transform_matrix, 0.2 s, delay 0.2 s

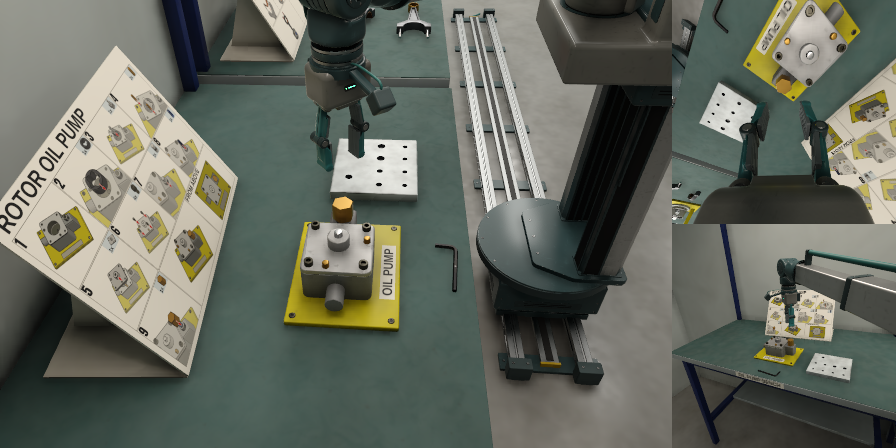R 575 695 1041, 0 1 -100, 76 65 0, 40. Base. Camera 504 1326 1477, 10 -74 -67, -99 -10 -3
matrix: -0.652 0.758 -0.002 0.575 0.758 0.652 0.010 0.695 0.009 0.004 -1.000 1.041; gripper: 0.040
base: 0.000 0.000 0.000

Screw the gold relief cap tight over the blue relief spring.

done
